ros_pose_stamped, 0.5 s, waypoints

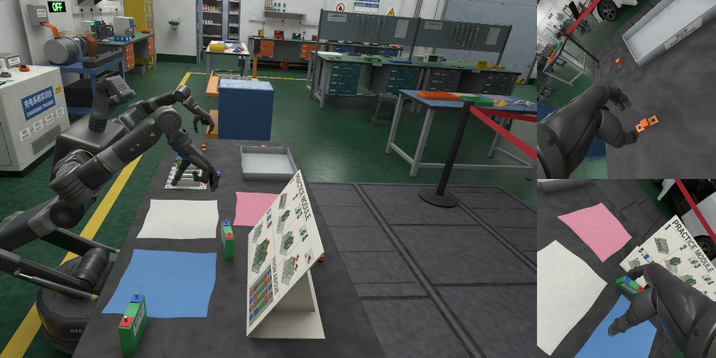R 540 -400 1012, -17 -3 -98, 97 18 -18, 96, tips 15 -12 123, 23 106 124, 6 106 125, -10 40 70, -21 39 63. L 477 450 901, 0 -1 -100, -99 -12 0, 49, tips 15 -15 124, 24 -79 125, 6 -79 125, -10 -41 66, -21 -39 59. Base. Camera 674 -1367 1513, 9 90 -44, 100 -6 8
right_pose: {position: {x: 0.5398, y: -0.3996, z: 1.0124}, orientation: {x: -0.636, y: -0.767, z: 0.069, w: 0.055}}
right_gripper: {position: 0.0960}
right_thumb: {thumb_x: 0.0152, thumb_y: -0.0123, thumb_z: 0.1230}
right_index: {index_x: 0.0232, index_y: 0.1055, index_z: 0.1243}
right_middle: {middle_x: 0.0061, middle_y: 0.1063, middle_z: 0.1253}
right_ring: {ring_x: -0.0100, ring_y: 0.0399, ring_z: 0.0698}
right_little: {little_x: -0.0215, little_y: 0.0389, little_z: 0.0635}
left_pose: {position: {x: 0.4767, y: 0.4503, z: 0.9007}, orientation: {x: 0.750, y: -0.662, z: 0.001, w: 0.003}}
left_gripper: {position: 0.0492}
left_thumb: {thumb_x: 0.0145, thumb_y: -0.0147, thumb_z: 0.1240}
left_index: {index_x: 0.0239, index_y: -0.0789, index_z: 0.1251}
left_middle: {middle_x: 0.0062, middle_y: -0.0790, middle_z: 0.1248}
left_ring: {ring_x: -0.0098, ring_y: -0.0407, ring_z: 0.0656}
left_little: {little_x: -0.0215, little_y: -0.0391, little_z: 0.0592}
base: {forward: 0.0000, left: 0.0000, turn_left: 0.000}

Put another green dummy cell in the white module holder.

right_pose: {position: {x: 0.5752, y: -0.4181, z: 0.9931}, orientation: {x: -0.635, y: -0.768, z: 0.068, w: 0.055}}
right_gripper: {position: 0.0872}
right_thumb: {thumb_x: 0.0153, thumb_y: -0.0026, thumb_z: 0.1244}
right_index: {index_x: 0.0235, index_y: 0.0969, index_z: 0.1257}
right_middle: {middle_x: 0.0061, middle_y: 0.0966, middle_z: 0.1255}
right_ring: {ring_x: -0.0102, ring_y: 0.0401, ring_z: 0.0664}
right_little: {little_x: -0.0212, little_y: 0.0395, little_z: 0.0597}
left_gripper: {position: 0.0495}
left_thumb: {thumb_x: 0.0146, thumb_y: -0.0145, thumb_z: 0.1240}
left_index: {index_x: 0.0239, index_y: -0.0787, index_z: 0.1251}
left_middle: {middle_x: 0.0062, middle_y: -0.0791, middle_z: 0.1247}
left_ring: {ring_x: -0.0098, ring_y: -0.0408, ring_z: 0.0654}
left_little: {little_x: -0.0213, little_y: -0.0391, little_z: 0.0592}
